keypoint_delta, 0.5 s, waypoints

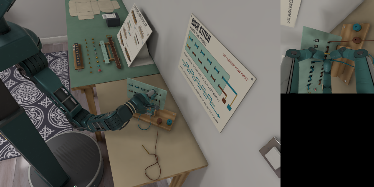R 87 715 606, 56 55 62, -45 83 -32, 16, tips 0 -17 137, 15 8 137, -14 8 136. Base. Camera 889, 3 74 67, 100 -4 0

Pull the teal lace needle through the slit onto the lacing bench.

R510489510495525485491513490t500501500i500500500m500500500 B500500500
